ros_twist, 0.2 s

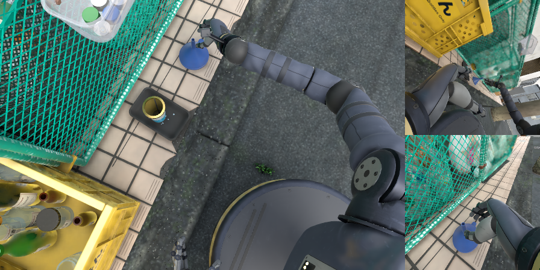R 576 -549 141, 57 14 -81, 24 -97 0, 38, tips 15 20 125, 21 73 125, 4 73 126, -13 74 122, -27 76 109. L 302 68 204, -1 -98 17, -98 4 19, 96, tips 15 12 123, 21 -106 124, 4 -106 125, -13 -107 122, -28 -104 102. Camera 359 -84 1058, 8 -17 -98, -91 -41 0

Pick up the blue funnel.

right_twist: {linear: {x: 0.070, y: 0.018, z: -0.095}, angular: {x: 0.00, y: 0.00, z: 0.00}}
right_gripper: {position: 0.028}
right_thumb: {thumb_x: 0.000, thumb_y: 0.013, thumb_z: 0.000}
right_index: {index_x: 0.000, index_y: -0.010, index_z: 0.000}
right_middle: {middle_x: 0.000, middle_y: -0.015, middle_z: 0.000}
right_ring: {ring_x: 0.000, ring_y: -0.015, ring_z: 0.000}
right_little: {little_x: 0.000, little_y: -0.012, little_z: 0.000}
left_twist: {linear: {x: 0.000, y: 0.000, z: 0.000}, angular: {x: 0.00, y: 0.00, z: 0.00}}
left_gripper: {position: 0.096}
left_thumb: {thumb_x: 0.000, thumb_y: 0.000, thumb_z: 0.000}
left_index: {index_x: 0.000, index_y: 0.000, index_z: 0.000}
left_middle: {middle_x: 0.000, middle_y: 0.000, middle_z: 0.000}
left_ring: {ring_x: 0.000, ring_y: 0.000, ring_z: 0.000}
left_little: {little_x: 0.000, little_y: 0.000, little_z: 0.000}
